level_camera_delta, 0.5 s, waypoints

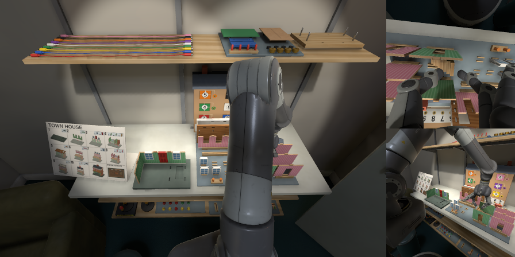R 324 744 552, -5 100 0, -100 -5 -5, 32, tips 0 -29 175, 30 122 159, 0 26 178, -30 123 159. Base. Camera 890, 0 70 72, 100 0 0

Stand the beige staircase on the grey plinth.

R499531499500500500501t500500500i500503497m500500500r500502498 B500500500
